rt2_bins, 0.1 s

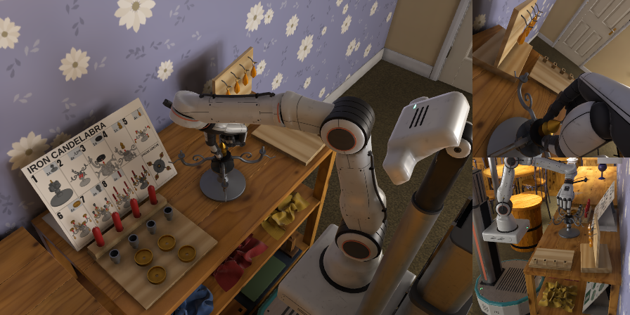R 556 0 173, -2 -1 -100, -8 -100 1, 7, tips 14 45 176, 28 86 178, 9 63 99, -14 58 88, -30 58 79. Base. Camera -103 727 1154, 44 -53 -72, -76 -65 1

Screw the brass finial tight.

0 128 128 128 128 128 128 254 129 128 128 128 128 128 128 128 128 128 128 128 128 128 128 128 128 128
